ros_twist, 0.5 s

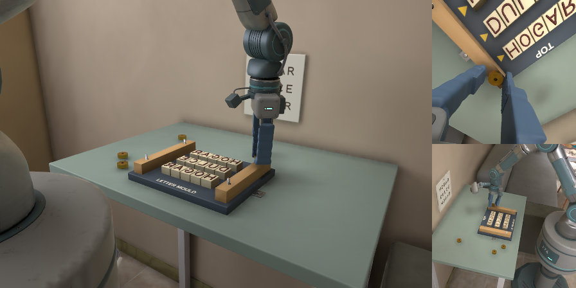R 288 -474 59, 6 -2 -100, 98 -19 7, 35. Base. Camera -348 -220 311, 92 -22 -32, -22 -97 2

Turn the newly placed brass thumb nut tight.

twist: {linear: {x: -0.016, y: 0.030, z: 0.001}, angular: {x: 0.00, y: 0.00, z: 2.17}}
gripper: {position: 0.035}
cmd_vel: {linear: {x: 0.000, y: 0.000}, angular: {z: 0.000}}
